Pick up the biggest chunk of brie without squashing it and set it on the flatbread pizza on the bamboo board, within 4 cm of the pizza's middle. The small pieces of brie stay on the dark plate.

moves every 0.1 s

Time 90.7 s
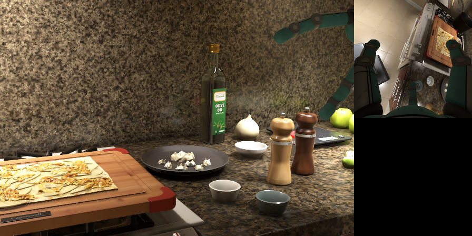C512 R549515390427561469462501592142t500418647i571541647m429541647e593492332

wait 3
Re500496499
Re500493499
Re500490498
Re500489498
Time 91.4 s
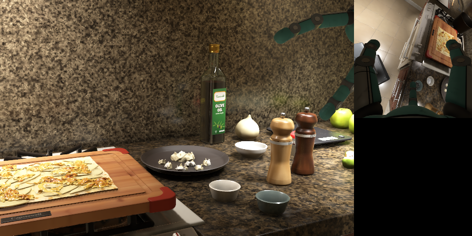C512 R549515390427561469461501592142t500418647i571541647m429541647e593490332

Re500487498
Re500485498
Re500482498
R499501500e500480498
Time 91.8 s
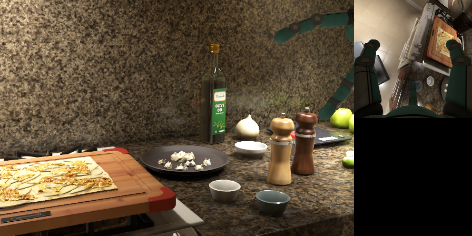C512 R549515390427561469461501592142t500418647i571541647m429541647e593485331

Re500479498
Re500478499
Re500476499
Re500475500
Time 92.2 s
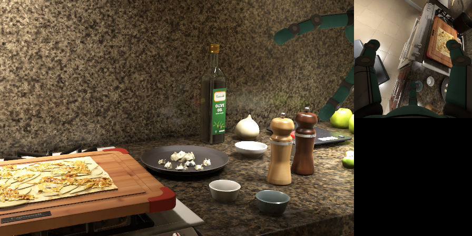C512 R549515390427561469461501592142t500418647i571541647m429541647e593478331

Re500474501
Re500474502
Re500474502
Re500474503
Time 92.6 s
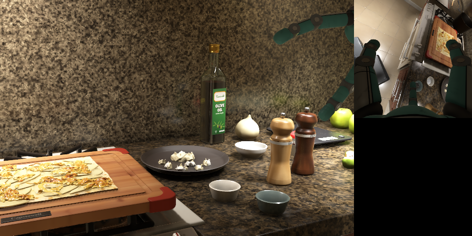C512 R549516390427561469461501592142t500418647i571541647m429541647e593469331

Re500474504
Re500474505
Re500474505
Re500474506
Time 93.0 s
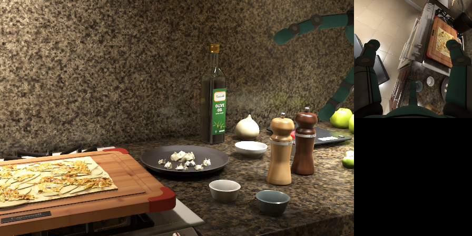C512 R549516390427561469461501592142t500418647i571541647m429541647e593460333

Re500474507
Re500474507
Re500474508
Re500474509
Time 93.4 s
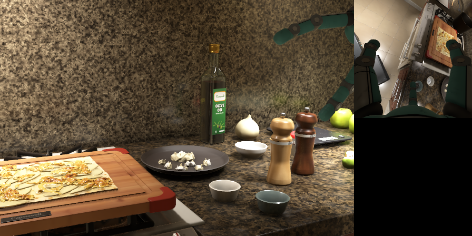C512 R549516390427561469461501592142t500418647i571541647m429541647e593451335

R500499501e500474510
Re500474511
R500499500e500474511
Re500475512
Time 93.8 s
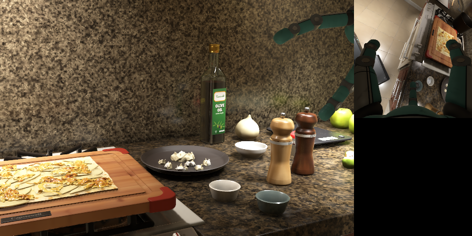C512 R549515390427561469461501592142t500418647i571541647m429541647e593442339

Re500479510
Re500483509
Re500486508
Re500488507
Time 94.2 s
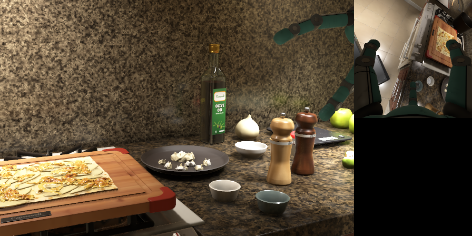C512 R549516390427561469461501592142t500418647i571541647m429541647e593436343

Re500490506
hold
R500498500e500494503
hold
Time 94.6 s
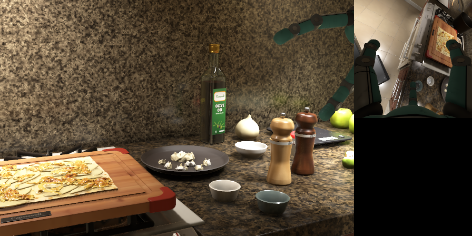C512 R549515390427561469461501592142t500418647i571541647m429541647e593433344

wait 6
R499500500
hold
hold
hold
hold
hold
R499500503t500511500i491495500m509495500
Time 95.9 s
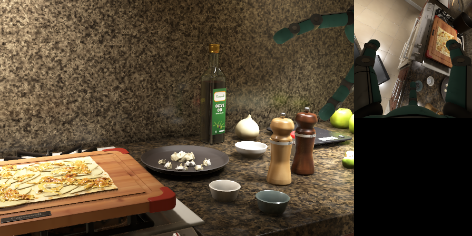C512 R549515390427561469461501592142t500418647i571541647m429541647e593432345

R498501507t500512500i490494500m510494500
R495503514502501501500t500511500i491495500m509495500
R492505521503502501500t500507499i491495499m509495499
R488507530505503501500t500506500i491495500m509495500
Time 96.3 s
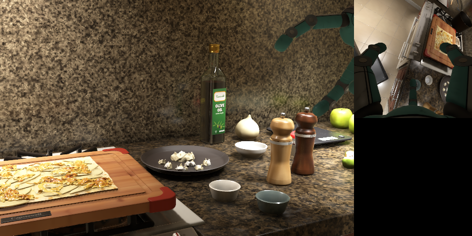C512 R548516394427561470462500593120t500432647i559534647m441534647e593433348

R485509538507504501500t500505500i491495500m509495500
R482512546511506501500t500506500i490494500m510494500
R480514552515507502500t500507500i490494500m510494500
R478516555518509501500t500508500i490494500m510494500
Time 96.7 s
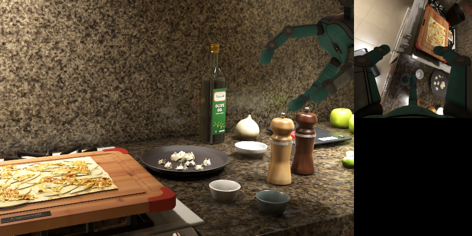C512 R542520408424563481467489594096t500440647i547527647m453527647e592435357

R477517557519510500500t500508500i490494498m510494498
R476517558520511499500t500508500i490494494m510494494
R476518558520511498500t500508500i496498498m504498498
R476519558520510496500t500508500i496498496m504498496
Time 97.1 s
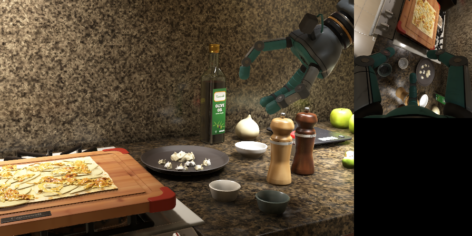C512 R533526429424564504478468592072t500450647i535520643m465520643e589438365

R475520557518510495500t500511494
R475521557516509493500t500507499i489494496m511494496
R475521557514509492500t500502498i500500499m500500499
R475522557512508490500t500505499i496498498m504498498
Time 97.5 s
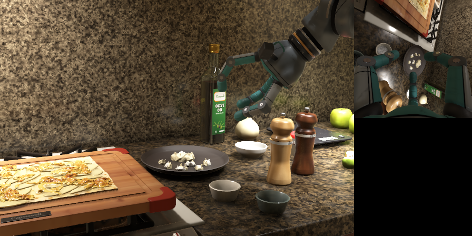C512 R525534449430567524484452586057t500459644i529517640m471517640e583442375

R474523556510507489500t500514495i489493495m511493495
R474524556506506487500t500501500i500499500m500499500
R473525556503505486500t500497498i506504502m494504502
R473526556499503486500
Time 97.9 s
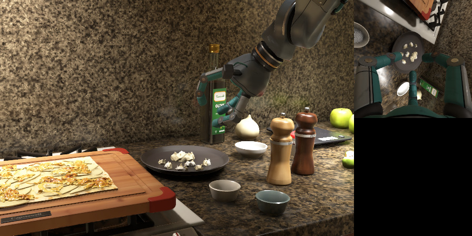C512 R516543468442574533482448584051t500464642i528516639m472516639e574451386

R473527555496502486500
R475528552495502487500t500499500
R477529548495502488500
R480527541496502491500i501500500
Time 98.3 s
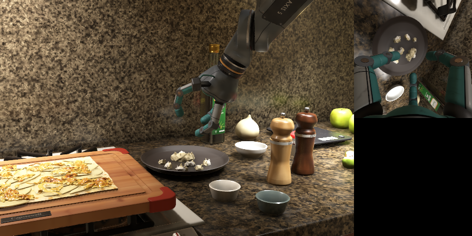C512 R507553486455584530476457587061t500461641i533520641m467520641e563468401

R482525534497501493500
R486520527
R489516521
R492511514500500499500
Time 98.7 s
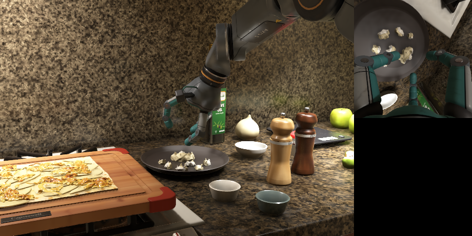C512 R502561497461588527474461588061t500461641i534519641m467520641e557485410

R494507508
R497504504
hold
hold
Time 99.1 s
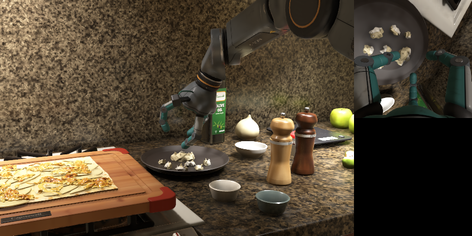C512 R500563499461588527473461588061t500461641i534519641m467520641e556490412

hold
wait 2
R500497499
hold
hold
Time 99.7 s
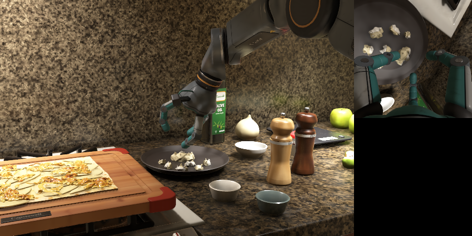C512 R500563499461588527474461588061t500461641i534519641m467520641e556490412

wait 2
R500500499t500504496i496497494m504497494
R500502500t500505493
R500505501498501500500i496498494m504497494
R500508502497501500500i497498496m503498496
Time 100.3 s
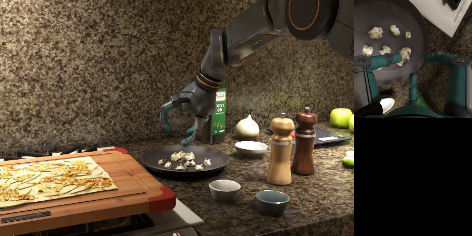C512 R500564500461588526474462589050t500466635i529516634m472516634e556491413

R499510503495501500500t500501499m502499498
R499511504494501499500t500501499
R499511504494501499500t500502499i499500500
R499511502494501499500t500500502i497499499m502499499
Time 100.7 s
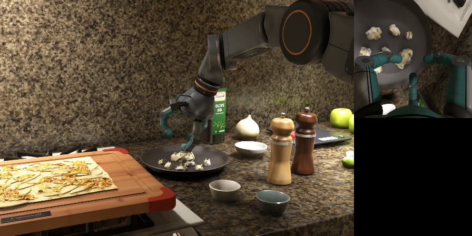C512 R500568501462590521475468591047t500468633i527515632m473516633e555500416

R500511501
R500510500498500500500t500501499i500500501m501500500
R500509500i501501501m499501501
R500508500
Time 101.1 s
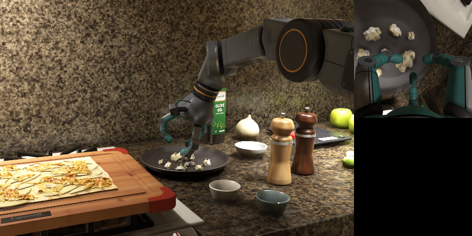C512 R500572501463591518475471592045t500469633i526515633m474515633e555507418

R500508500m499500500
R500506499
R500505499
R500504499t500504500i496497500m504498500
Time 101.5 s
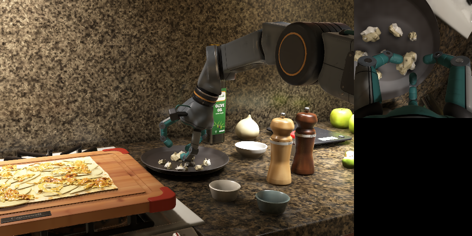C512 R499575501463591518475471592045t500469633i526516633m473515633e554508418

R500504500
R500504500
Rt500503499i498499499m502499499
R501501499499501499500
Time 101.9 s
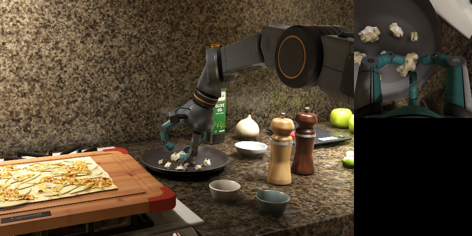C512 R499576501463591518475471592036t500474632i522513632m477513632e554510418

R501500497498504498500t500501500i500501500m501500500
R502500496497508497500i500500501
R502500495497512496500
R503500494496515495500
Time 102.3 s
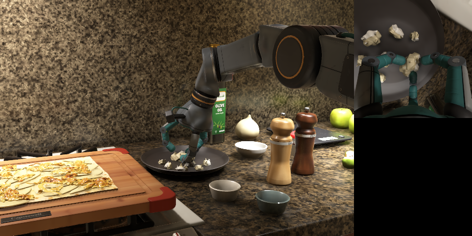C512 R500577500468593518483475595035t500474632i522513633m478513632e553510418

R503500493495518495500
R504500493495519495500
R505500493495520495500
R505500492495521496500
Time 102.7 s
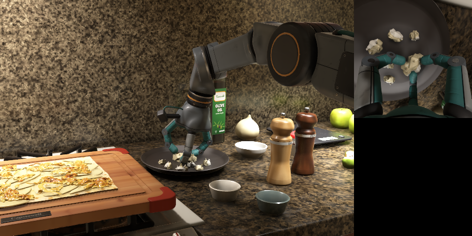C512 R502577498478596518504482598035t500474632i522513633m478513632e551508416

R505499492495520497500
R505499492495519497500
R504499492495517497500i500500499
R504500493496515497500
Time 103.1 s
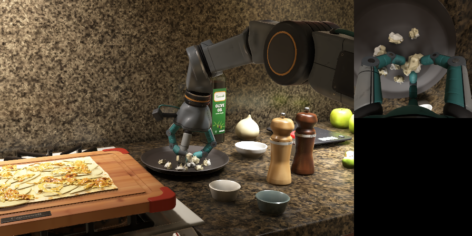C512 R504577496485597517525487596035t500474632i522513632m478513632e549508415

R504500493497511498500
R503500494498507499500
R502499496
hold
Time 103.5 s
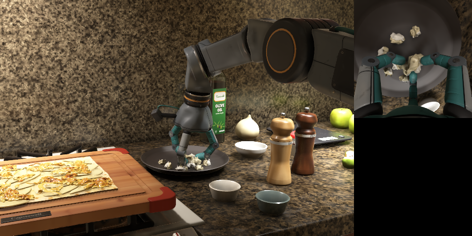C512 R505578494488598516533489594036t500474632i523513632m478513632e549507415

Ri501500501
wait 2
R500499500500501500500t500496500i504502500m497501500
R499499501500502500500i504503500
R499500501500503500500i504503500m497501500
R498500502i501501500
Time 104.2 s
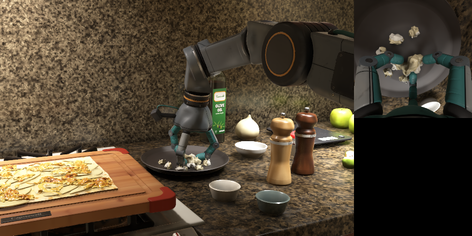C512 R504578495488598516535489593043t500471633i526515633m475514632e548509415

R499499501501502500500
Ri499499500
R500500500
R500502499
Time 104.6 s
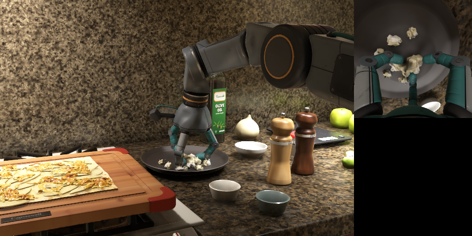C512 R504578495489598517536488592043t500470632i526515633m475515633e548509415

R500503499
R500502499
R501502499
R501502500
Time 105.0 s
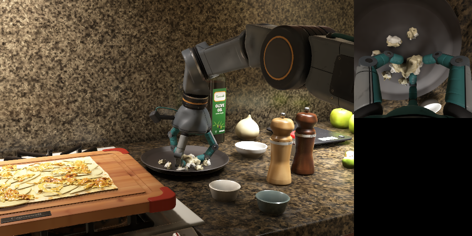C512 R504579495489598517536488592043t500470632i526515633m475515633e548510415

R500499499
hold
Rt500500501
hold
R501499500
R501499500
Rt500503500i498499500m502499500
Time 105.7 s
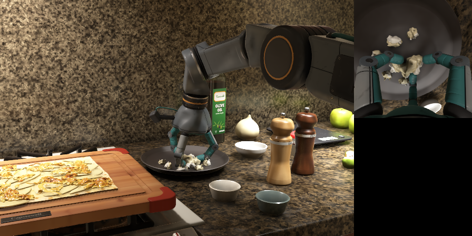C512 R504579495488598517536489592043t500471633i526515633m475515632e548510415

Rt500505500i496498500m504498500
Rt500505500i496498500
Rt500504500i496498500m504498500
Rt500503500i496498500m504497500
